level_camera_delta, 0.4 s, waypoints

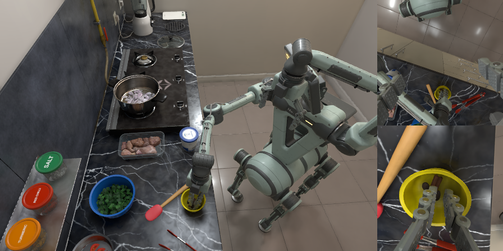R 22 915 408, -10 98 -16, 93 3 -37, 13. L 295 579 558, 0 100 0, 60 0 -80, 116. Camera 1786, 0 74 67, 100 0 0

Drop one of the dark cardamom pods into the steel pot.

R497495497521482501500 L500500500
